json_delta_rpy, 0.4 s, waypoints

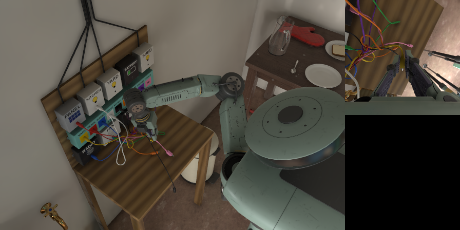R 629 -20 178, -7 -23 -97, -91 -38 16, 12. Base. Camera 81 568 1250, 39 -51 -77, -80 -60 0

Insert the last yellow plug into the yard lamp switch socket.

{"arm": {"position": {"x": 48.1, "y": -4.5, "z": 58.0}, "rotation": {"roll": 7.7, "pitch": -1.1, "yaw": -44.0}, "grip": 0.00}, "base": {"forward": 0.1, "left": 0.0, "turn_left": 0.0}}
